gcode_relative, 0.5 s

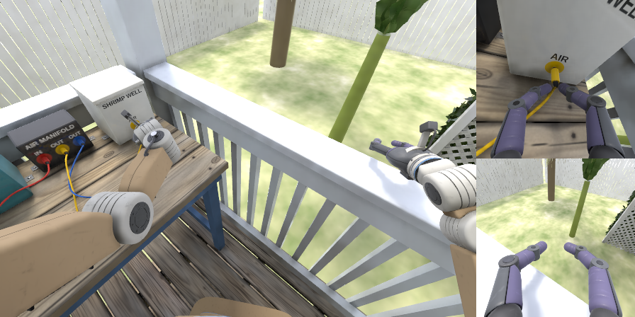R 566 -309 986, 91 0 -42, 0 -100 1, 27, tips 0 -22 146, 0 22 147. L 622 462 873, 60 61 -52, 80 -47 37, 11, tips 0 13 146, 0 -14 147. Base. Head 10 48. Camera 98 13 1379, 66 12 -75, 17 -99 0

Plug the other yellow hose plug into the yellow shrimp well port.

T1 G91 G1 X0.0 Y0.0 Z0.0 A0.0 B0.0 C0.0 S27.4
T2 G91 G1 X0.4 Y0.7 Z0.4 A0.0 B0.0 C0.0 S0.3
T2 M100 (thumb) 0.0 -16.9 -8.4
T2 M100 (index) 0.0 23.8 -13.1
